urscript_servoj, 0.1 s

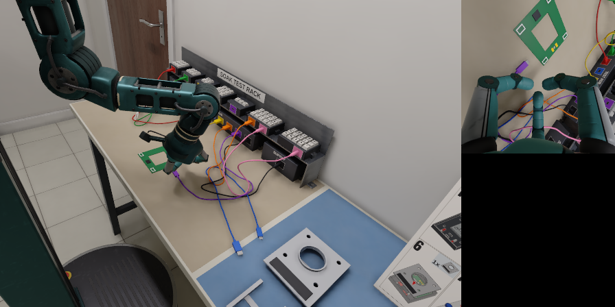R joints 38 -3 91 -2 -113 -62, 300 -75 56, 29 46 -84, 90 18 41, 17, tips 0 -17 137, 14 8 137, -14 8 137. Torso joints 832. Base. Camera -30 -603 554, 56 57 -60, 76 -64 9
servoj([0.6592, -0.0595, 1.5897, -0.0324, -1.9696, -1.0822])
rq_move(226)
set_thumb([0.000, -0.017, 0.137])
set_index([0.014, 0.008, 0.137])
set_middle([-0.014, 0.008, 0.137])
set_torso([0.832])
set_base([0.000, 0.000, 0.0000])

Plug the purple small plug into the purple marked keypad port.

servoj([0.6713, 0.0310, 1.4248, -0.1712, -1.9613, -1.1924])
rq_move(225)
set_thumb([0.000, -0.017, 0.136])
set_index([0.014, 0.008, 0.136])
set_middle([-0.014, 0.009, 0.137])
set_base([0.000, 0.000, 0.0001])
